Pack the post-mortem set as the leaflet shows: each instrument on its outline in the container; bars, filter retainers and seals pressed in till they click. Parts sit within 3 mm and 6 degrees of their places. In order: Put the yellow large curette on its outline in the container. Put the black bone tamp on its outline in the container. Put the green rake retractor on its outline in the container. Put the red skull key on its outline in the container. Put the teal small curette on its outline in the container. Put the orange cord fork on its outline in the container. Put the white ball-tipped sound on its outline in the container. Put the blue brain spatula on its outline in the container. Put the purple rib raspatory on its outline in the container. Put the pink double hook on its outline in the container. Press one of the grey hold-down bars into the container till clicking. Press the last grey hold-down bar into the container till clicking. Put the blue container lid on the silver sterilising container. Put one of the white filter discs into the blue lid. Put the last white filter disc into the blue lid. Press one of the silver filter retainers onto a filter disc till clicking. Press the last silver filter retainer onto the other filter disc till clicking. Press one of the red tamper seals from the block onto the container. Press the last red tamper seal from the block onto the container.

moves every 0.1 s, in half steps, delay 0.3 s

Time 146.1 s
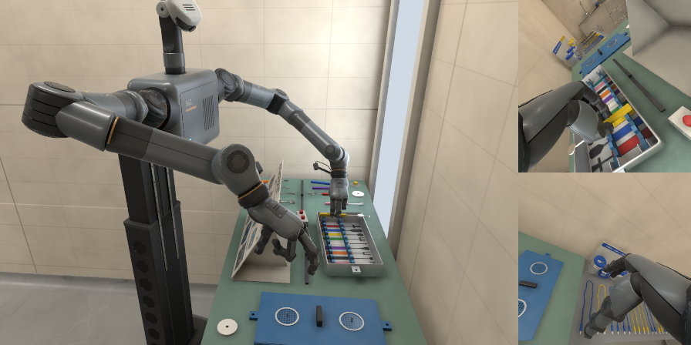C524 R509614407500600500589500455096t517487622i529606623m506607625r487540566e399540423 L568680559501600500508500600007t517467623i524444624m506444624r487458557e515587633

L499504498
hold
L498500501
hold
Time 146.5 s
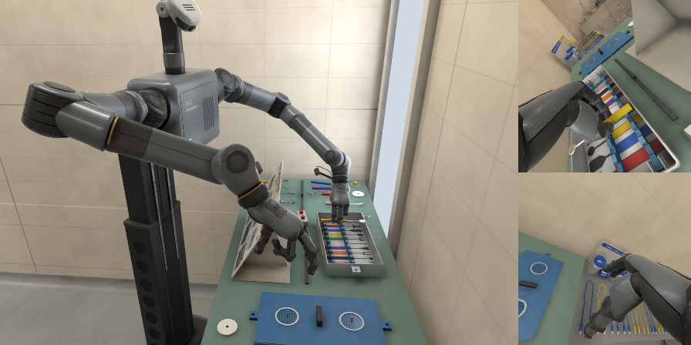C524 R509614407500600500589500455096t517487622i529606623m506607625r487540566e399540423 L569681556501600500508500600007t517467623i524444624m506444624r487458557e515589630

hold
L500500500500498500500
L501504502
L501510502500498500500
L500526500
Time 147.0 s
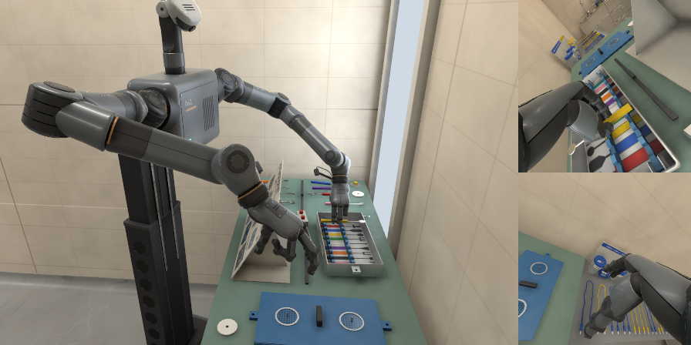C524 R509614407500600500589500455096t517487622i529606623m506607625r487540566e400540423 L569681556501600500508500600007t517467623i524444624m506444624r487458557e515589631

L500538500
L500536500
L500526500
L500516500
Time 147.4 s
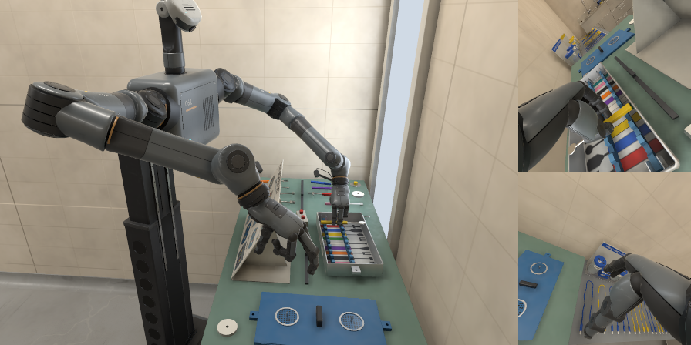C524 R509614407500600500589500455096t517487622i529606623m506607625r487540566e399540423 L569687556501600500507500600007t517467623i524444624m506444624r487458557e515592629

L500510500e502502495
L501506502501498497500e504496499
hold
L500500500
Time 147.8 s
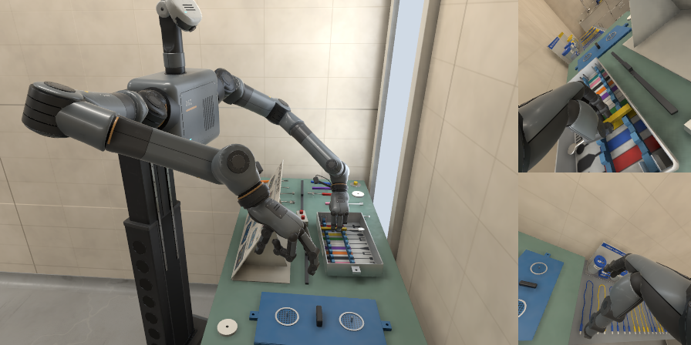C524 R509614407500600500589500455096t517487622i529606623m506607625r487540566e399540423 L569691556501600500506500600007t517467623i524444624m506444624r487458557e515594626

hold
hold
Lt501492498i500505499m500504499r500499500
L500502500t499500500i500501500m500501500r500500499
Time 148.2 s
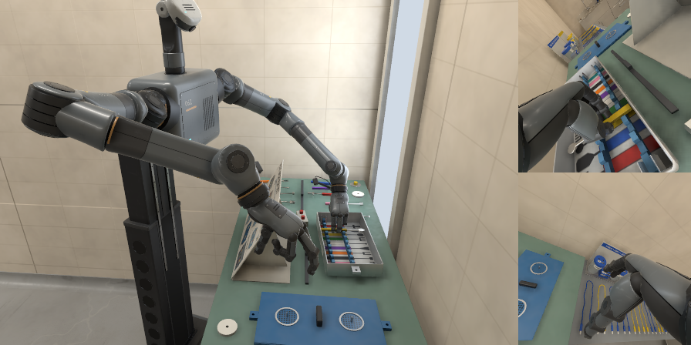C524 R509614407500600500589500455096t517487622i529606623m506607625r487540566e399540423 L569692556502600500506500600007t517467623i524444624m506444624r487458557e515594626

Lt500501500i500499500m500499500r500501500
Lt500501500i500498500m500498500r500501500
Lt500501499i500498499m500498499
L498494501t500502500i500497500m500497500
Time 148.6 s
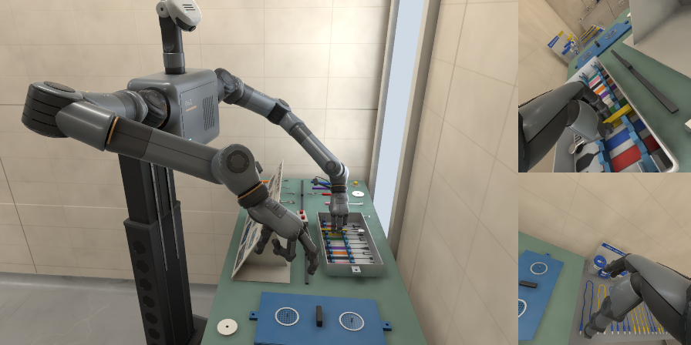C524 R509614407500600500589500455096t517487622i529606623m506607625r487540566e399540423 L569692556502600500506500600010t517469623i524442625m506442625r487459556e515594626

L498480501t500503500i500497500m500497500
L501466502i500495500m500495500r500500504
L500454500t500500501r500501505
L500448500i500497500m500497500r500501507
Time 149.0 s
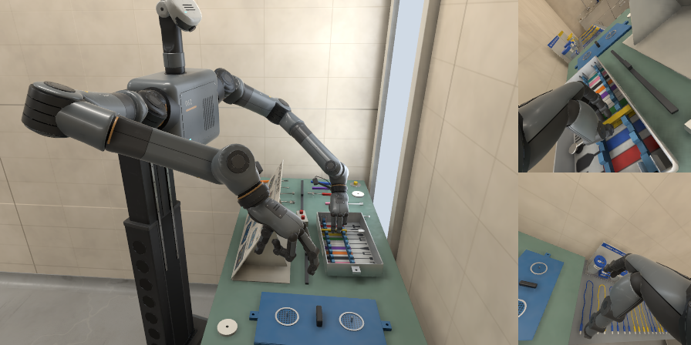C524 R509614407500600500589500455096t517487622i529606623m506607625r487540566e399540423 L569689556502600500506500600016t517471623i525439625m506439625r487459557e515593627

L500454500t500499500r500501506
L500466500
L500482500r500500503
hold
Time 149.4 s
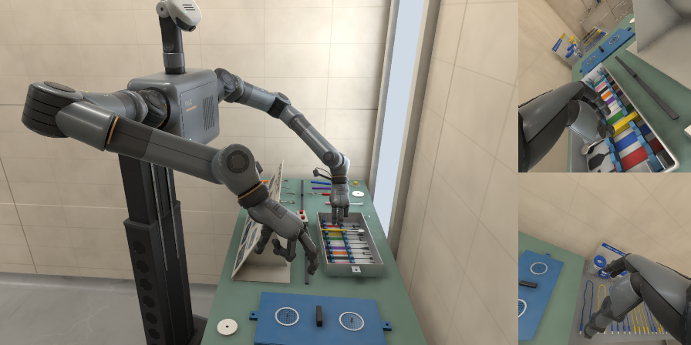C524 R509614407500600500589500455096t517487622i529606623m506607625r487540566e400540423 L569679557503600500506500600019t517471624i525436624m506435624r487460565e515588632

hold
L486500518t500503500i500497500m500497500
L471500541t500508500i501492500m500492500
L458502563t500508500e473472549
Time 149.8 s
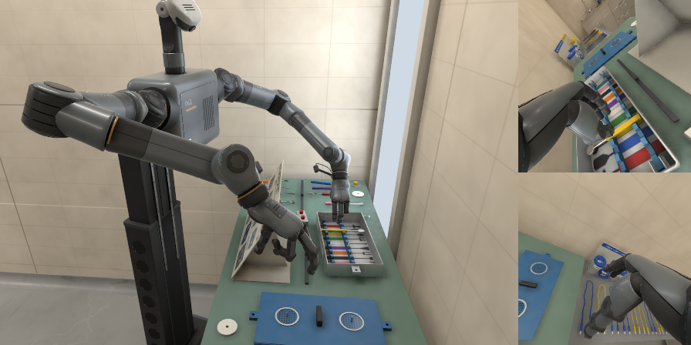C524 R509614407500600500589500455096t517487622i529606623m506607625r487540566e400540423 L569678557502600500506500600019t517471623i525435624m506435624r487460567e515586633

L447500580498500501500
L440502589499500503500
L437504592
L435504595501498502500
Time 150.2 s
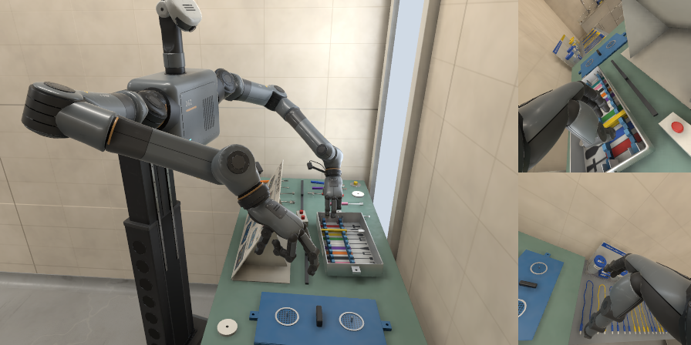C524 R509614407500600500589500455096t517487622i529606623m506607625r487540566e399540423 L560678569503600500506500600034t517478623i526428624m506428624r487460567e509581643

L435504595
L435506595
L437508594501498502500e465454526
L437510594
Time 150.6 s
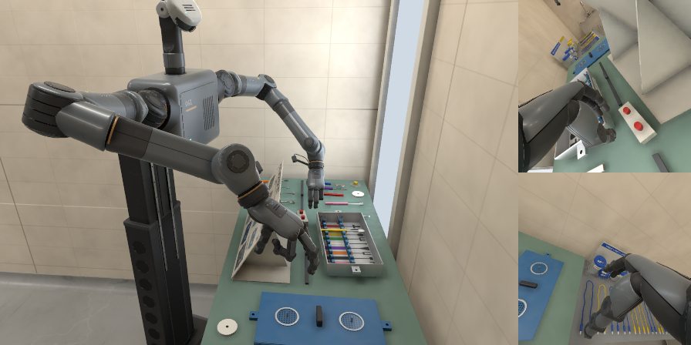C524 R509614407500600500589500455096t517487622i529606623m506607625r487540566e399540423 L544679592502600500505500600035t517479623i526428624m506427624r487460567e498571654

L439510594
L437512594
L437514594501498502500
L437518592
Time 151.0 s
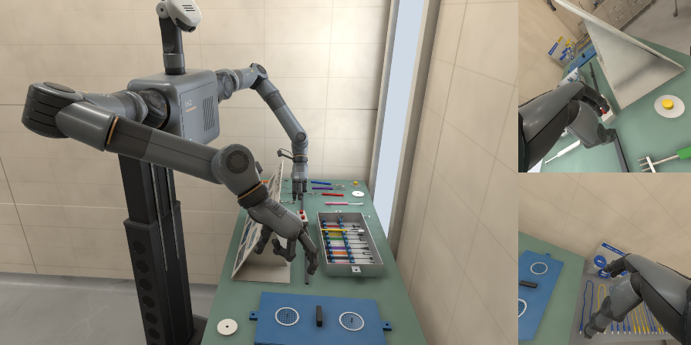C524 R509614407500600500589500455096t517487622i529606623m506607625r487540566e399540423 L532680610501600500504500600035t517479623i526428624m506427624r487460567e490562660

L438520592
L445522585
L451524574
L462526557e474520510
